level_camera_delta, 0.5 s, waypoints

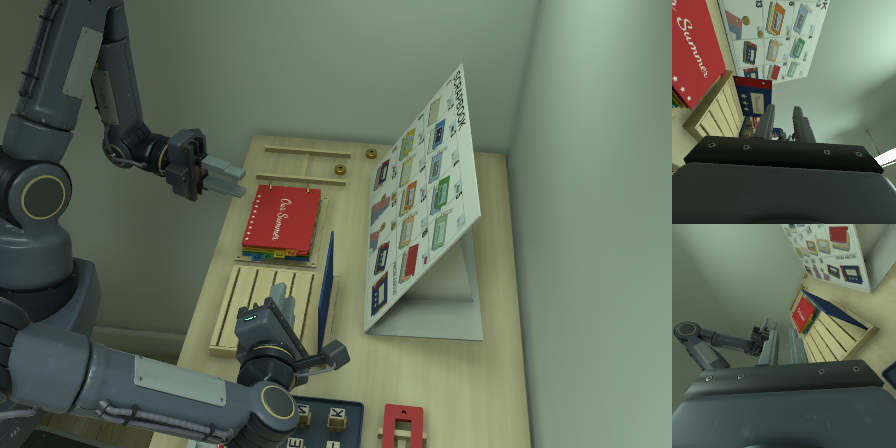R -59 770 722, 6 16 99, 45 87 -17, 15. L -150 804 1016, 89 2 -45, 3 -100 2, 26. Base. Camera 966, 1 66 75, 100 -2 0

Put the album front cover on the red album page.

R520522501474480444500 L511447440501539496500 B500500500
